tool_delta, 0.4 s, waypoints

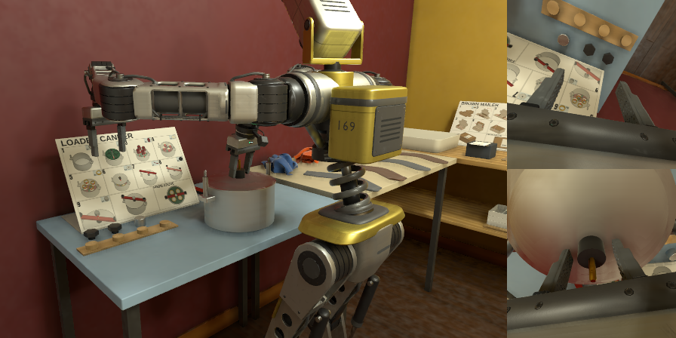R -43 307 1186, -16 98 14, -64 1 -77, 56. L -404 214 1069, 0 100 0, -61 0 -79, 74. Base. Camera 469, 0 24 97, 100 0 0

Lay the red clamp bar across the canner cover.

R482495475500499515496 L500500500 B500500500
